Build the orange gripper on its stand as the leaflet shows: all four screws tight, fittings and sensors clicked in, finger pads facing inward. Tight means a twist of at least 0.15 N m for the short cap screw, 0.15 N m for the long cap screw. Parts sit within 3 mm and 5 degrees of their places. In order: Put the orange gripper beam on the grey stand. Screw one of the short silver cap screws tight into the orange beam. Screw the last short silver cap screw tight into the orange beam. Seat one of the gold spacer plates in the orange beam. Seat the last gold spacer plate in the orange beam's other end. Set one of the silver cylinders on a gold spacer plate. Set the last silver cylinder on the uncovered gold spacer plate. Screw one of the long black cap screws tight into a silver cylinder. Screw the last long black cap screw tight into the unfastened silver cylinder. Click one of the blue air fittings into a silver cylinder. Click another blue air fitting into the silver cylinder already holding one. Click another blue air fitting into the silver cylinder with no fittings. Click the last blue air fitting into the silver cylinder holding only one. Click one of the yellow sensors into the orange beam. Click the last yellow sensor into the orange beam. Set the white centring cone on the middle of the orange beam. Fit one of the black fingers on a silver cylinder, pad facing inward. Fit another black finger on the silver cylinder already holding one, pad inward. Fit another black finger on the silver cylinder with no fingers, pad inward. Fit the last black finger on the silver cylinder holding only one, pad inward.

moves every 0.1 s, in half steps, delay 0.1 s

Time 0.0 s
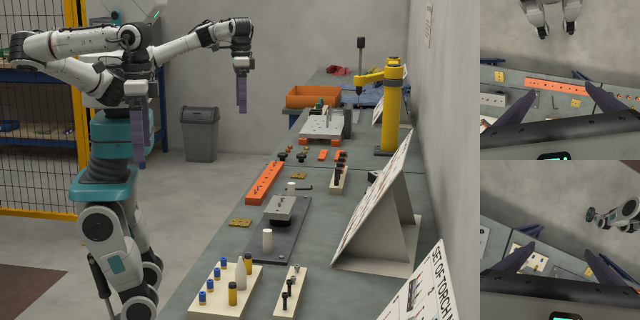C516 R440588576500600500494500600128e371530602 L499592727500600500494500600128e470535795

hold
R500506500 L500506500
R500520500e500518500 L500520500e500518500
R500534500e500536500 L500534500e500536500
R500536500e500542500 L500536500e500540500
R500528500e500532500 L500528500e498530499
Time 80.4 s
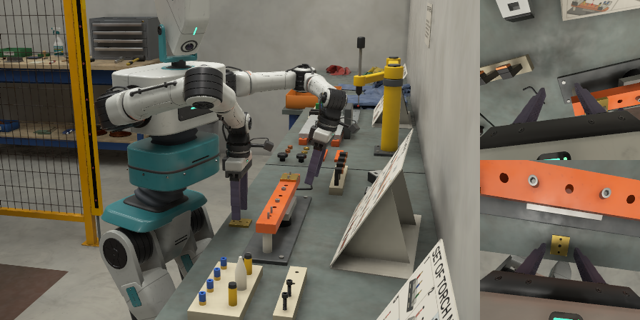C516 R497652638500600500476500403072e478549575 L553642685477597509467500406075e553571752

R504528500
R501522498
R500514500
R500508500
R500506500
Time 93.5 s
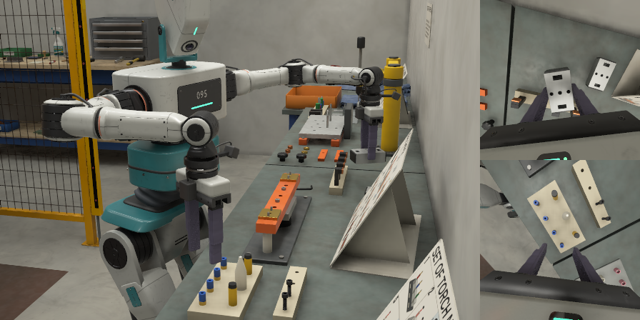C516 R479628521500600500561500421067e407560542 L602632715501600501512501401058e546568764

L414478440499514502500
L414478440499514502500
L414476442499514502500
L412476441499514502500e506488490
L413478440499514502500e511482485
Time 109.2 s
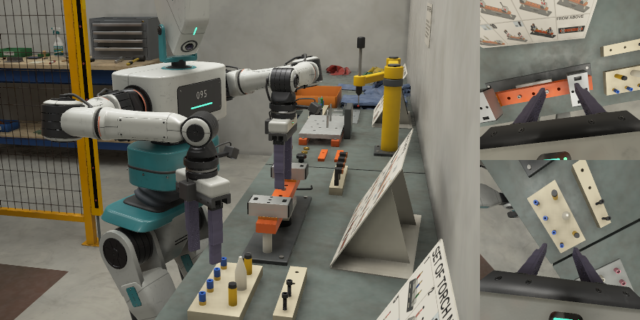C516 R479628521500600500561500421067e407560542 L527618608500600499471499404075e548555678

L559510581502508501500
L561510582502508501500
L562510580502508501500
L560508579502508501500e518504586
L560508579503508499500e512500585
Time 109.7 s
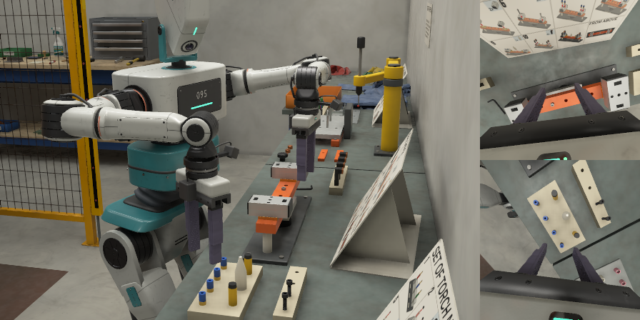C516 R479628521500600500561500421067e407560542 L544620631500600499463499407075e558558702

L560508579501508498500
L560510579500508500500
L560510579502508501500
L560508579502508501500
L560508579503510499500
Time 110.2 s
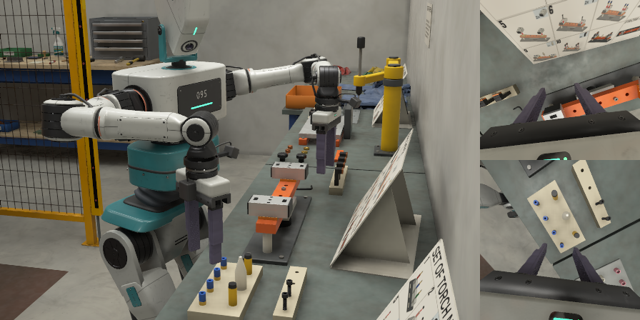C516 R479628521500600500561500421067e407560542 L561623653500600499456499410075e560560726

L562508580501510498500
L560510579500508500500
L560510579502506501500
L562508580503508499500
L560508579501508498500
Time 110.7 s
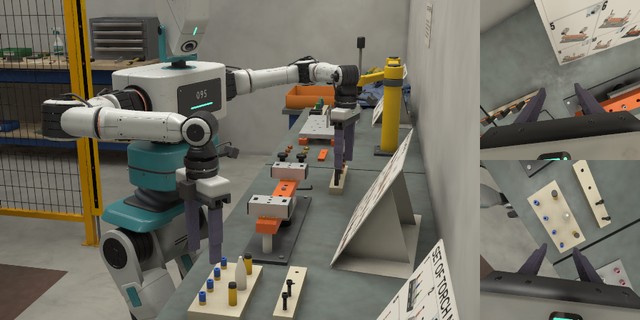C516 R479628521500600500561500421067e407560542 L578625676499600500449500414075e556564745

L560508579500506500500e479502545
L558508574500506500500
L552508567501506498500
L540506554501504498500
L529504538501502498500
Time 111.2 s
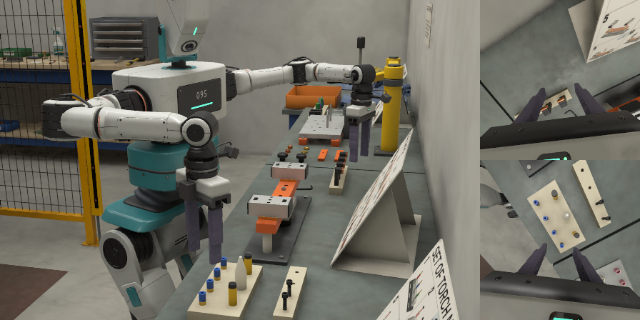C516 R479628521500600500561500421067e407560542 L594628696500600500443499418075e551566757

L516502520
hold
hold
L500500500
B500500501
B500500510
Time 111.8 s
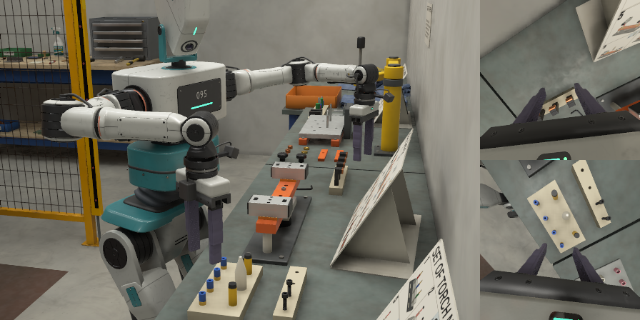C516 R479628521500600500561500421067e407560542 L597628700500600500443500418075e550566758

B500500527
R504500502 L501500503 B500500544
L500502504 B500500555
B500500559
L499500502 B500500554
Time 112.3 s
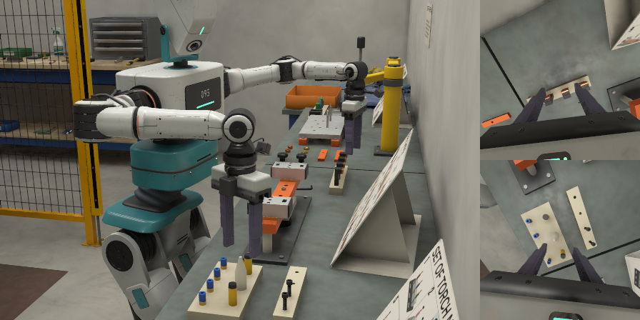C516 R501628529500600500572500431067e424560539 L591628723500600500455500411075e539566771

B500500542
L499498497 B500500525
R498500499 L500498496
R497500497 L502500496
L501500498
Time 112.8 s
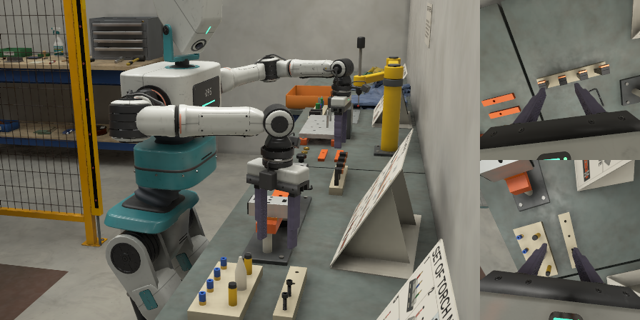C516 R517628536500600500579500439067e442559538 L585628739501600500465500406075e525566784

hold
L500500500
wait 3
R500500500500500500463
hold
hold
R501502498
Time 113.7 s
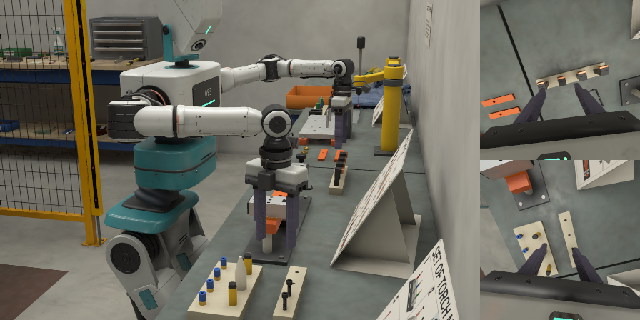C516 R516628536500600500579500439067e441560538 L585628738500600500465500406075e525566783

R505510487500496500500
R513520475500492500500
R521532461500488500500
R525542452500484500500
R524548454498484499500
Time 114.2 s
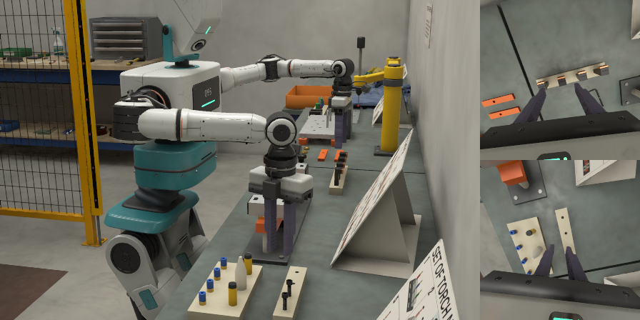C516 R519632530500600501582501443030e445561538 L585628738500600500465500406075e525566783

R518548462498488499500
R508540480498492499500
R502528494
R500516500
R500510500
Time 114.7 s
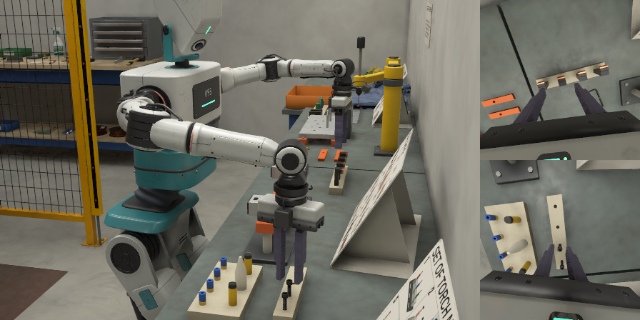C516 R523644522500600500588500452030e451564539 L585628738500600500465500406075e525566783

R500506500
hold
R500500500
hold
hold
R500500500500500500470
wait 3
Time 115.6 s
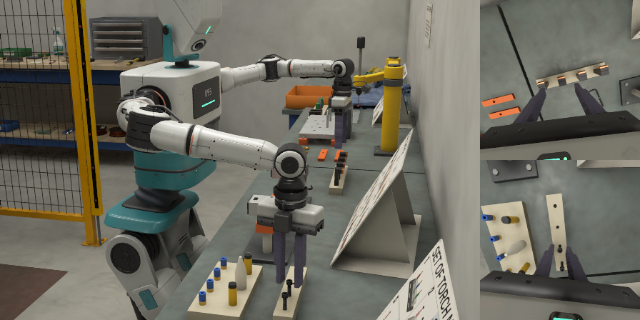C516 R523645523500600500588500452030e451565539 L585628738500600500465500406075e525566783

hold
hold
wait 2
R500480500
R501458503
R507440520
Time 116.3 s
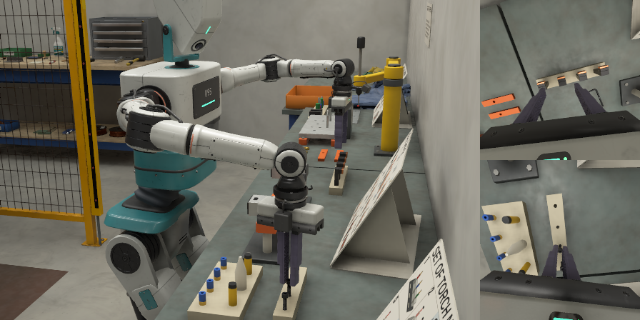C516 R523643522500600500588500452012e450564539 L585628738500600500465500406075e525566783

R512434544500498500500
R521444569502496501500e510474506
R526460589502496501500e522474509
R528470598500496500500
R527476600500496500500
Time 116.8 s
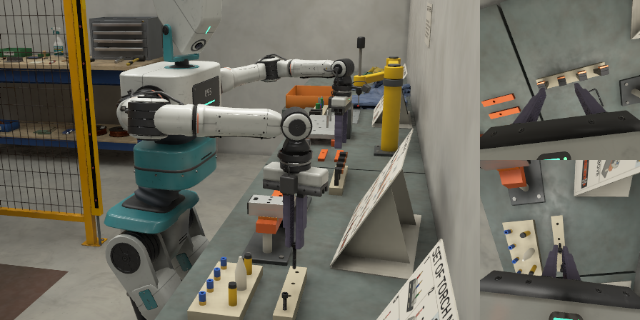C516 R527628537500600500589500454012e452558540 L585628738500600500465500406075e525566783

R527478602502494501500
R527478602502494501500
R525478601502494501500e545478523
R522478602502494501500e543474527
R517478605500494500500
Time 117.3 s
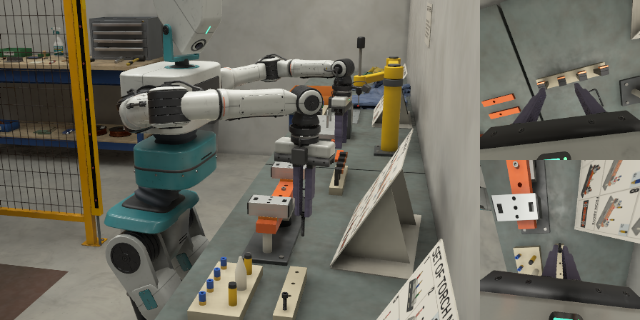C516 R535622565500600500591500458012e463553545 L585628738500600500465500406075e525566783

R515478604501494498500
R513478603503494499500
R511478602502496501500
R508478605500496500500
R506478604500494500500e545476547
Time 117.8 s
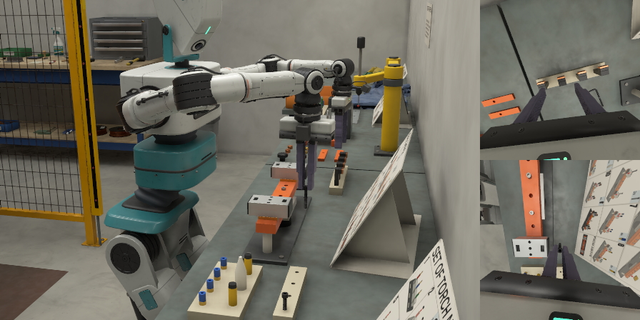C516 R539616594500600500593500463012e476548554 L585628738500600500465500406075e525567783

R504476604502494501500e543472553
R502476605503494499500
R497478605501494498500
R495478604500494500500
R494478604502494501500
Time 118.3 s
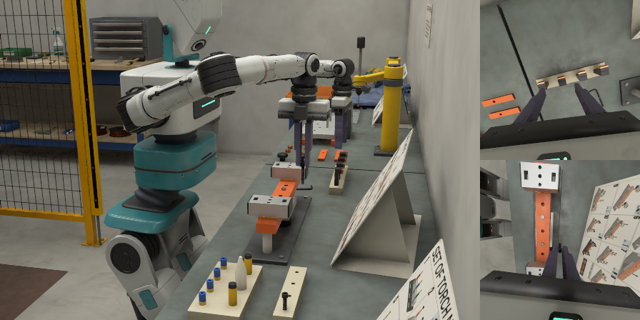C516 R540609624500600499595500468012e488541569 L585628738500600500465500406075e525566783

R494478604502494501500
R491480605
R487484605501496498500e522480576
R487488603501494498500
R490496598
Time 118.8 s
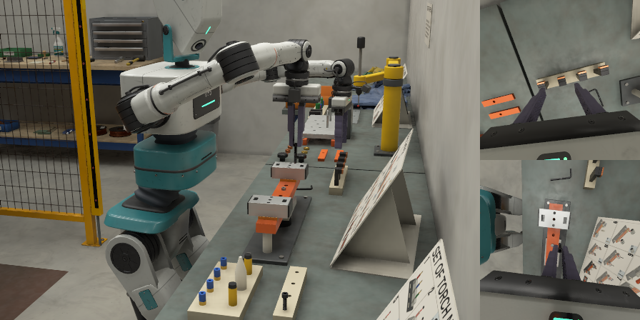C516 R537604653500600499596500473012e497536590 L585628738500600500465500406075e525567783

R492512570502498501500
R496524540503498499500
R498522516
R498514504
R500508500
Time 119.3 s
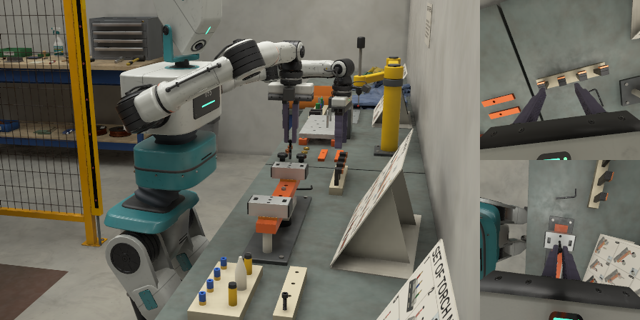C516 R535607670500600500597500475012e501537603 L585628738500600500465500406075e525567783

R501504498
R501502498
hold
hold
R498506499
R496510498
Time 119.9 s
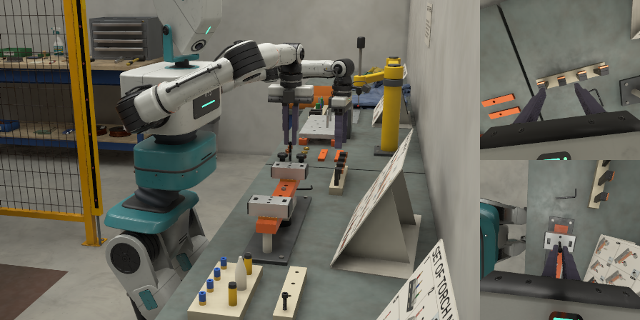C516 R535608670500600500597500475012e501538603 L585628738500600500465500406075e525567783

R498512499
R500514500
R500514500
R500512500
R500508500
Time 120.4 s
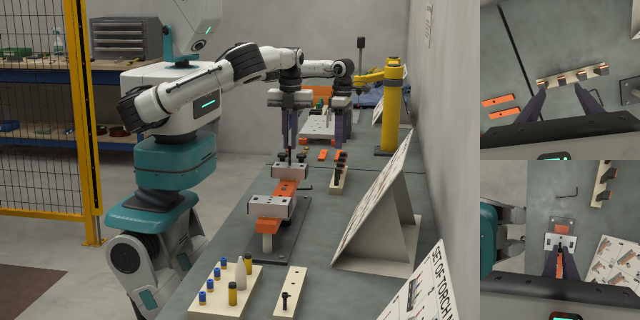C516 R535612670500600500597500475012e502539602 L585628738500600500465500406075e525567783

hold
hold
hold
R500518500
R500536500
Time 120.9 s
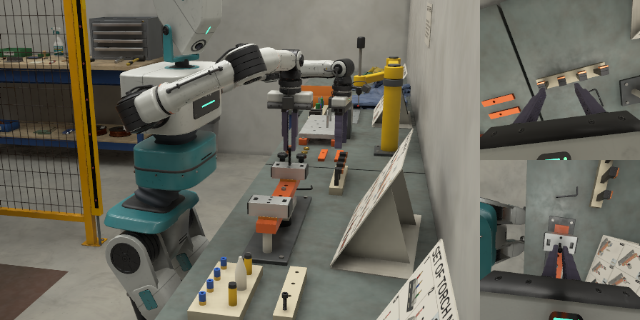C516 R535613670500600500597500475012e502540602 L585628738500600500465500406075e525567783

R500542500
R500540500
R500528500
R500516500
hold
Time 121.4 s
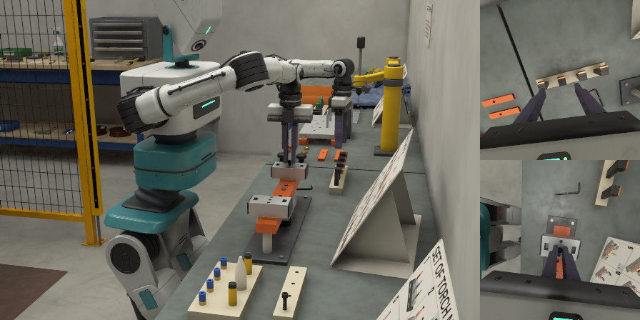C516 R535623670500600500597500475012e504544602 L585628738500600500465500406075e525567783

hold
R500504500497500501510
R499506497497500501503
R499508482500500500500
R502506475
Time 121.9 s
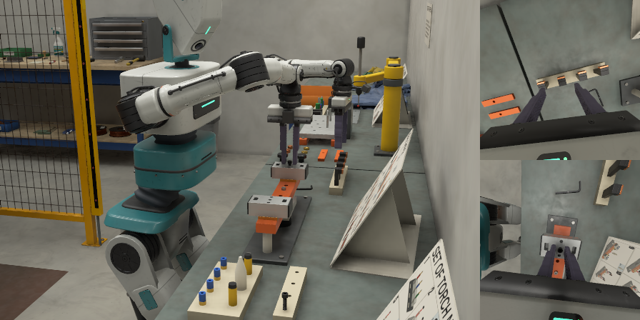C516 R535624669500600499597500475022e504544602 L585628738500600500465500406075e525567783

R510500506
R515500541
R511500546
R495500522
R481498483
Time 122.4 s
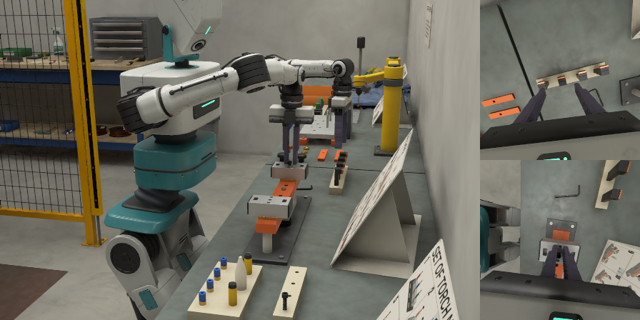C516 R536624673499600499597500475015e505546606 L585628739500600500465500406075e525567783

R480498455e487482453
R488498456e489488463
R505500478
R516500518
R520500545
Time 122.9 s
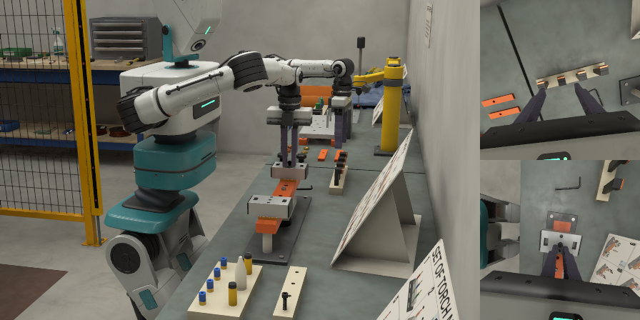C516 R535624666500600500597500475016e503544599 L585628738500600500465500406075e525567783

R510500548
R495500522
R482500482
R479498457
R489498474
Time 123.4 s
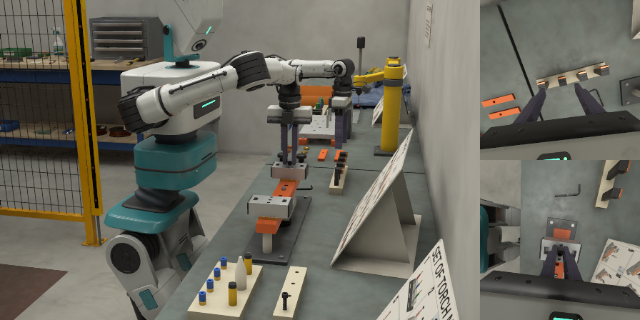C516 R535624670501600500597499475016e504544604 L586628739500600500465500406075e525567783

R503500503
R506500516
hold
hold
hold
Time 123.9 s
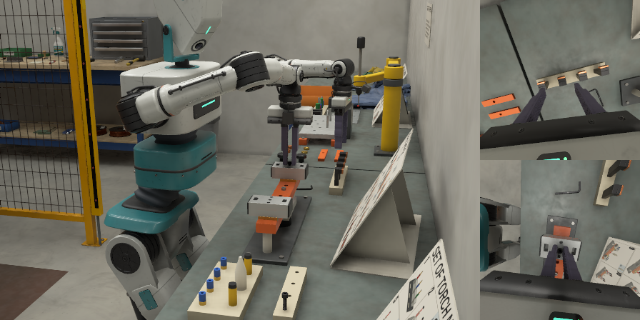C516 R535624670500600500597500475015e504544602 L585628738500600500465500406075e525566783

R499500482
R500500474
R509500504
R519500538
R510500543
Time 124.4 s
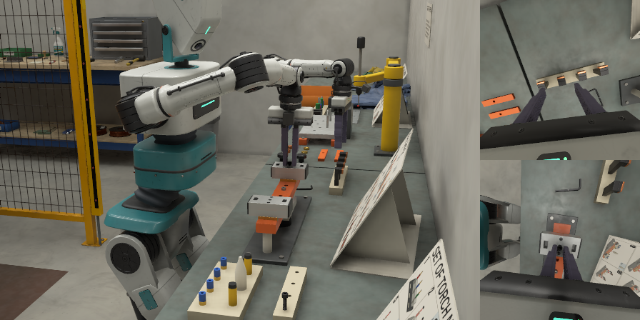C516 R535624669499600499597501475016e504545601 L585628738501600500465500406075e525567783

R494500524
R481500483
R480498455
R488498452
R503500477
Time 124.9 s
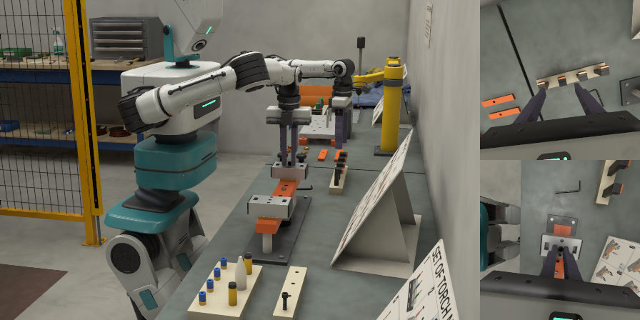C516 R534624667501600500597499475016e504544601 L586628738500600500465500406075e525567783

R518500518
R521500548
R511500546
R495500522
R481500483
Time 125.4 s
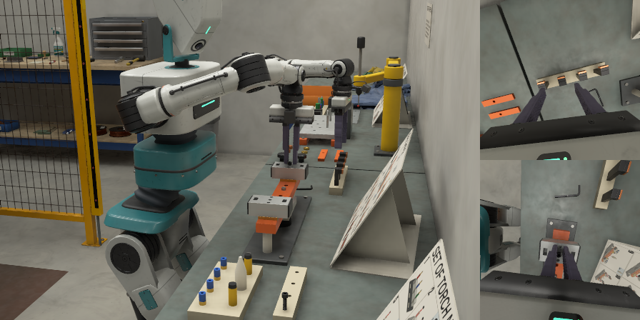C516 R536624673499600499597500475015e505546606 L585628739500600500465500406075e525566783

R480500455
R489500454e490490461
R505500478
R516500518
R519502547
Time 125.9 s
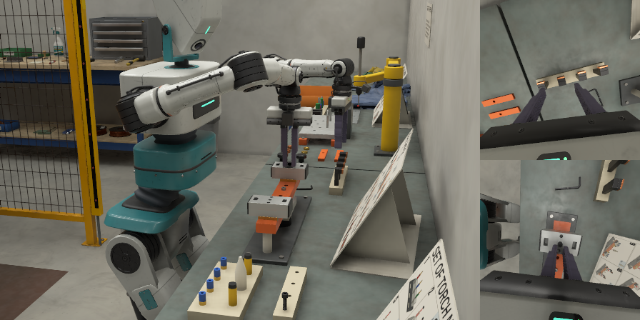C516 R535624666500600500597500475016e503544599 L585628738501600500465500406075e525566783

R511500546
R495500522
R482500482
R480498455
R488498452
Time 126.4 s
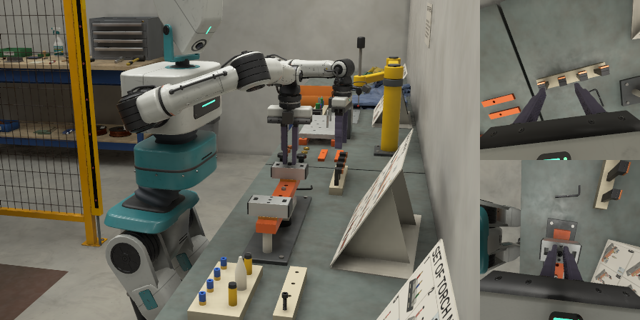C516 R535624670501600500597499475016e505544604 L586628739500600500465500406075e525566783

R503498477
R516500518
R520502545
R511500546
R494500524
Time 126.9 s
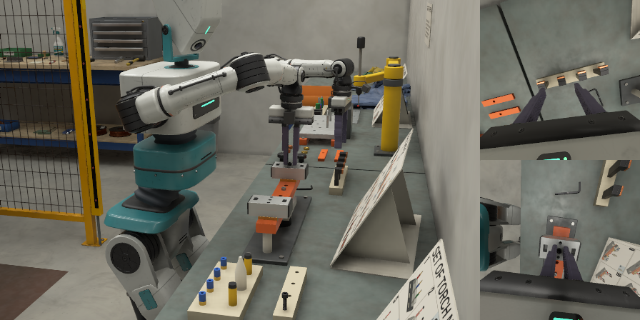C516 R536624672499600499597501475016e505545604 L585628738501600500465500406075e525566783

R483500484
R480500455
R487500447
R502500470
R515500515
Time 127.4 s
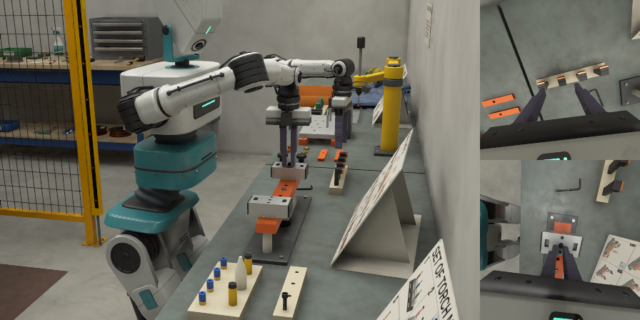C516 R534624666501600501597499475015e503544599 L585628738500600500465500406075e525566783

R519500547
R513500553
R496502526
R482500486
R479498457e487484453
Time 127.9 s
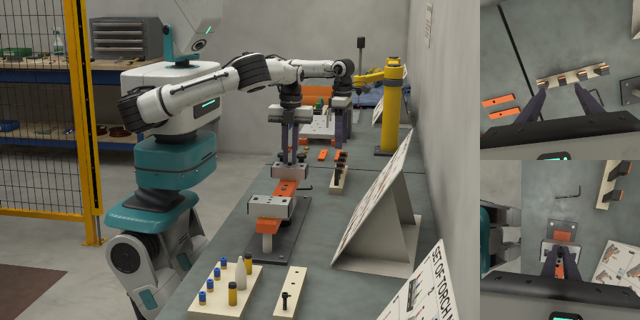C516 R535624673500600500597500475016e505545606 L586628739500600500465500406075e525566783

R487500469
R501502498
R506502511
hold
hold
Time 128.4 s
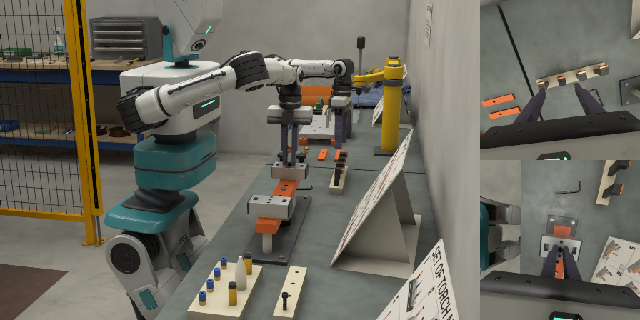C516 R535624670500600499597500475015e504544602 L585628738500600500465500406075e525566783

hold
R500500500500500500485
hold
hold
hold
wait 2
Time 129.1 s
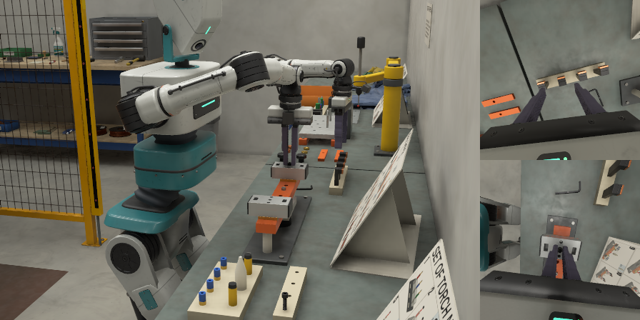C516 R535624670500600500597500475012e504544602 L585628738500600500465500406075e525566783

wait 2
R500498500500546500500
R500498500500592500500
R500498500500606500500
R500496500501608498500
R500496500499610497500e488466514
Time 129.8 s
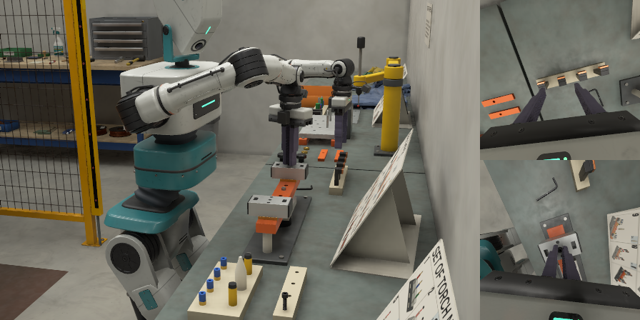C516 R535624670499600500570500428012e503541604 L585628738500600500465500406075e525566783

R500496500498610499500
R500496500500608500500
R500496500500608500500
R500496500498608499500
R500498500498608499500
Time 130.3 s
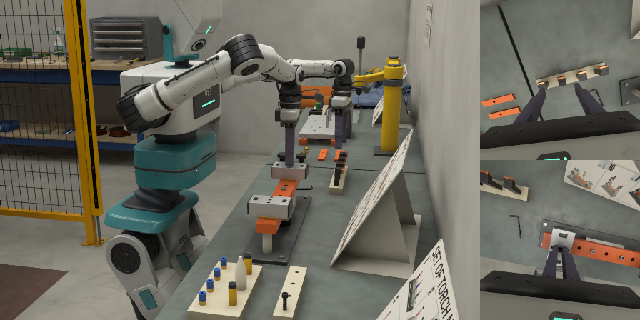C516 R535624670500600500473500404011e500534607 L585628738500600500465500406075e525566783

R500498500500610500500e481466525
R500498500500602500500
R500498500498562499500
R500498500498520499500
hold
